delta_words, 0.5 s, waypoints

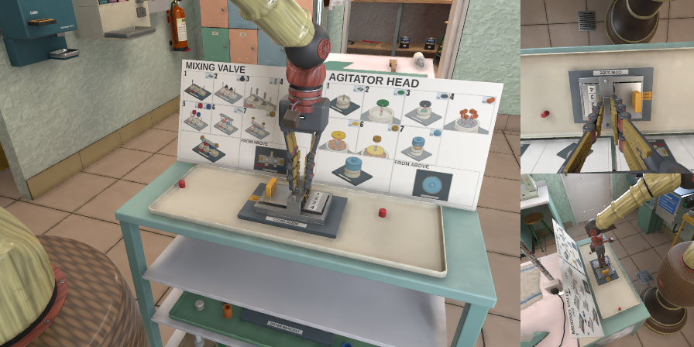R 83 408 718, 0 100 -1, -94 0 34, 13. Camera 494, 0 48 88, 100 1 0

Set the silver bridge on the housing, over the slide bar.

R right 0 open 23
